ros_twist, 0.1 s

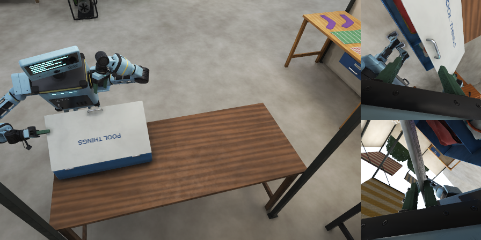R 427 -96 269, 0 100 0, -58 0 -82, 15. L 297 265 451, 14 -26 -96, 76 -59 27, 80. Base. Camera 1535 473 1488, -64 17 -75, 22 97 3

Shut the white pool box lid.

right_twist: {linear: {x: -0.051, y: 0.007, z: -0.073}, angular: {x: -0.06, y: -0.39, z: -0.08}}
right_gripper: {position: 0.014}
left_twist: {linear: {x: 0.000, y: 0.000, z: 0.000}, angular: {x: 0.00, y: 0.00, z: 0.00}}
left_gripper: {position: 0.080}
cmd_vel: {linear: {x: 0.000, y: 0.000}, angular: {z: 0.00}}
